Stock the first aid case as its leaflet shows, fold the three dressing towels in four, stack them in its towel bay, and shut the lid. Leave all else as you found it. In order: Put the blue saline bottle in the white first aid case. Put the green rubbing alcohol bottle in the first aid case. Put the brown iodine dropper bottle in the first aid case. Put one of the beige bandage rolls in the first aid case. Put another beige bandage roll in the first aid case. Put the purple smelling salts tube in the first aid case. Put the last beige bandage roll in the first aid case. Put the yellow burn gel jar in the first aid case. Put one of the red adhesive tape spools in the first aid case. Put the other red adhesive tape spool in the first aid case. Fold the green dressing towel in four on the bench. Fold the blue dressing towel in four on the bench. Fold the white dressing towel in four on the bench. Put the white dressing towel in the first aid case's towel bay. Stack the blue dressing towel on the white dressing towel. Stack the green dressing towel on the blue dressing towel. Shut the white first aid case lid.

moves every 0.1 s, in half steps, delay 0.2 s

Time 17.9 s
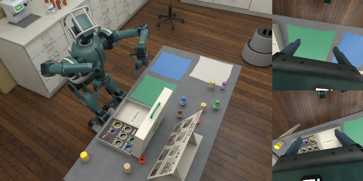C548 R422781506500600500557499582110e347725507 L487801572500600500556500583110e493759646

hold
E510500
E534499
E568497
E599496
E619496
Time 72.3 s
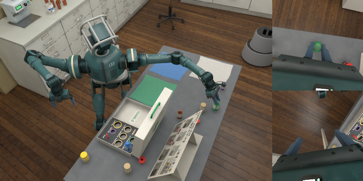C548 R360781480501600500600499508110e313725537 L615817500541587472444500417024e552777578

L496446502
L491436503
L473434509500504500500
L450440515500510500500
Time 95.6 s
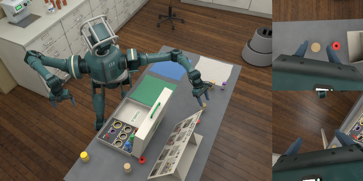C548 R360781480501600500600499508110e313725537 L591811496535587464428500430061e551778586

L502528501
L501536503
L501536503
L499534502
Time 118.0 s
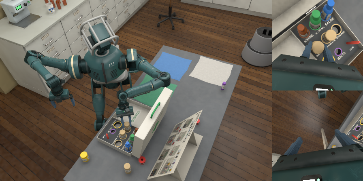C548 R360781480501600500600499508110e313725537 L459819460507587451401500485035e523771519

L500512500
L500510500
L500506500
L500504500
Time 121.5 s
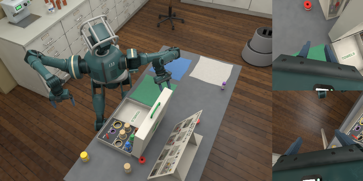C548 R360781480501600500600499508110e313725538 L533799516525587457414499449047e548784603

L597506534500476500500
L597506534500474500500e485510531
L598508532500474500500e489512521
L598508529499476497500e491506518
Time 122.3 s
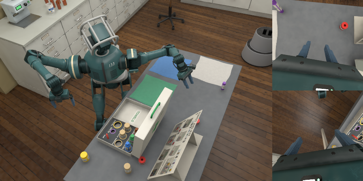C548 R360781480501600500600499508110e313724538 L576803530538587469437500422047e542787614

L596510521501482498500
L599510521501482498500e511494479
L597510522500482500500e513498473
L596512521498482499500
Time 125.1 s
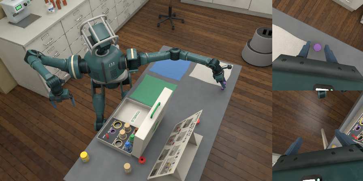C548 R360781480501600500600499508110e313724538 L639823546548587487473501404047e550781594

L500500500500500500495
hold
L500500500500500500495
hold
L500500500500500500495
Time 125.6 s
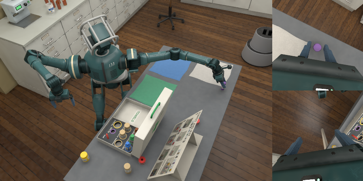C548 R360781480501600500600499508110e313724538 L639823546548587487473500404042e550781594

hold
L500500500500500500495
hold
L500500500500500500495
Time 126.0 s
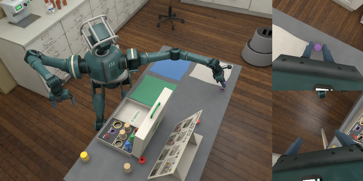C548 R360781480501600500600499508110e313724538 L639823546548587487473500404029e550781594

hold
L500500500500500500495
hold
L500500500500500500495
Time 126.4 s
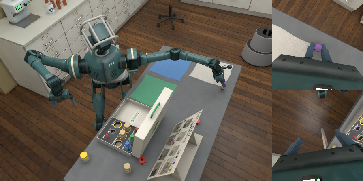C548 R360781480501600500600499508110e313724538 L639823546548587487473500404023e550781594

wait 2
L497484501
L493468500
L487450501
L481442500
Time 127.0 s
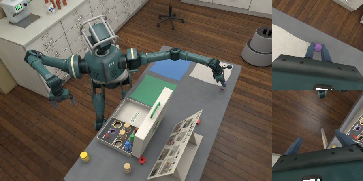C548 R360781480501600500600499508110e313724538 L639821546548587487473500404023e550781595

L458446495500506500500
L435456487500512500500
L416472482500516500500e484520547
L406484476500518500500
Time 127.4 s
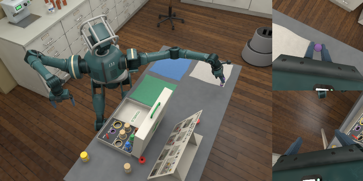C548 R360781480501600500600499508110e313724538 L633810545548587486471500404023e549781598

L405490474499518502500
L402492475501518503500
L402492475501520503500e487512527
L402492475501520503500e490514520
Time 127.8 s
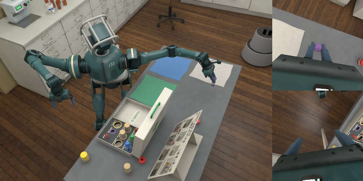C548 R360781480501600500600499508110e313724538 L614805541546586479459500409023e546784608

L402492475500518500500e490508520
L403492473500518500500e494508510
L401492472501520503500
L401492472501520503500
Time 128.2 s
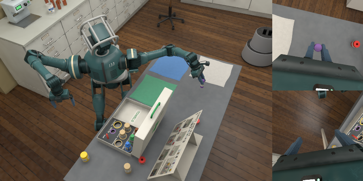C548 R360781480501600500600499508110e313724538 L590803535543586473445501416023e543787614

L400494471499522502500
L401494470499524502500e504500491
L403494469502526501500e509500482
L402494468502530501500e511498479
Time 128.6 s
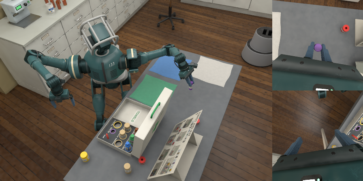C548 R360781480501600500600499508110e313724538 L568801528538586466433500426023e543787614

L403494466499532502500e511496479
L403496466499532502500e513492473
L401496465502532501500e518488464
L403496466502532501500e519486455
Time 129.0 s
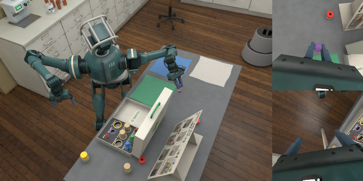C548 R360781480501600500600499508110e313724538 L547799521529586459418500443023e545786608

L402494468500532500500e519486448
L403494469499532502500
L406494468501532503500
L411496469502530501500
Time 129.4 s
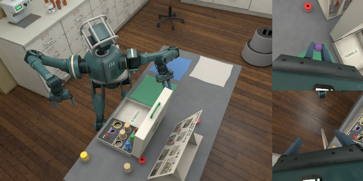C548 R360781480501600500600499508110e313725538 L525798514519586453407501464023e549782597

L430496476500522500500
L449496484499516502500
L472498492499510502500
hold
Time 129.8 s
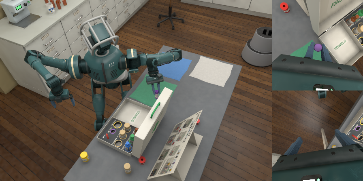C548 R360781480501600500600499508110e313725538 L508797508509587451401500483023e551777584

hold
hold
hold
R496498500500504500500
R488496497497508501500
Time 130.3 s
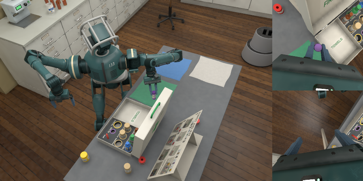C548 R360781480501600500600499508110e313725538 L505797508507587451401500486023e551777584

R481492497496512500500
R472490496494518498500
R464486496493524500500e487498525
R456486495493530500500e485496531
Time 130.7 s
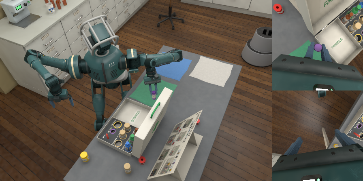C548 R358780479501600498600499503110e312725539 L505797508507587451401500486023e551777584

R450484496491534499500e482500536
R442482498491538496500e477506540
R435482501489542495500e475510543
R431484503487548494500e473512547
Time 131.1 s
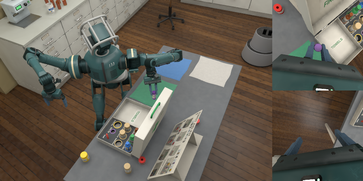C548 R347777479501600492597497477110e307725548 L505797508507587451401500486023e551776584

R430486505488550492500e473516547
R426490507489552488500e471520548
R424494511490554486500e470526550
R423498512491556485500e470532547
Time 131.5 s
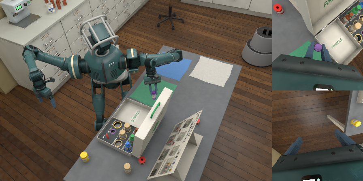C548 R332774479502598482582488444110e300729559 L505797508507587450401500486023e551776584

R428504513490556482500e471538545
R430512512491558480500e470544543
R436518514494558477500e472548537
R443526511495556475500e473552530
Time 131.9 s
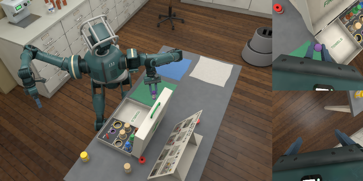C548 R315774482506596473549474417110e293738569 L505797508507587451401500486023e551776584

R452532507497554475500e475556524
R460536503498552473500e476558518
R471538498498550473500e479558510
R481540493501548472500e480562501
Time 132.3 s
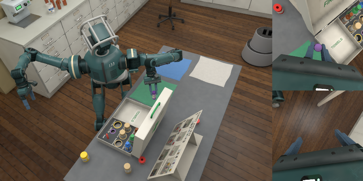C548 R305780484512594467509466406110e289748574 L505797508507587451401500486023e551777584

R491542485502544471500e484558492
R501542479504542472500e486556484
R511538476505538474500e489552476
R519532470505534477500e492544471
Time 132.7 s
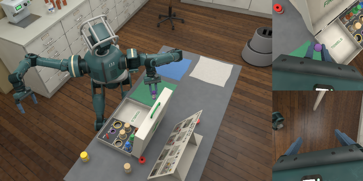C548 R301788482519590462469469410110e284761574 L505797508507587450401500486023e551776584

R524528466507532478500e494538468
R530524465506530480500e495536463
R533518464505530482500e497528460
R535510463505526484500e500518462
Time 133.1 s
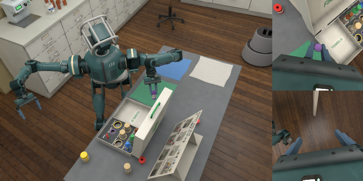C548 R306796474526588460438483423110e282773566 L505797508507587451401500486023e551776584

R538506463506524487500e504514457
R537502464505524489500e505510458
R536498466504522491500e507504459
R534494469504520493500e507496464 Le501498503
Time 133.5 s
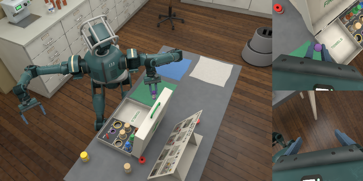C548 R313798467527587459424493435110e283776559 L505797508507587451401500486023e551777584

R532492473503518495500e506490468 Le500502500
R528488475500518496500e507488471 L500500500e500504500
R523488479501516498500e507490474 Le500504500
R522488481501514498500e508488477 Le500504500
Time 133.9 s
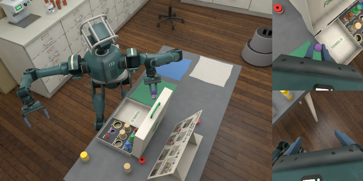C548 R321797460525587457415499448110e284775551 L505797507507587450401500486023e551776584

R518488483500514500500e509486479
R514488485500512500500e506490483
R513488487500510500500e506486487
R511492490500508500500
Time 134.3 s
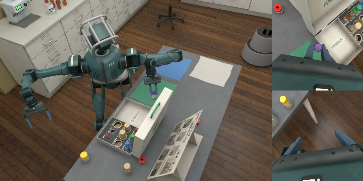C548 R326794456521587455409500459110e286773546 L505797508507587450401500486023e552777584

R507492493498506499500
R503496495498504499500
R501498498
hold
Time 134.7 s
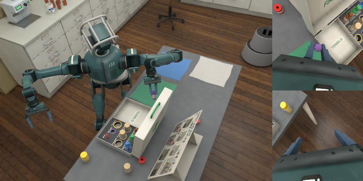C548 R328792453518587454406500465110e287771543 L505797508507587451401500486023e552777583

hold
R500500500
B500499503
B502496511
B506492521
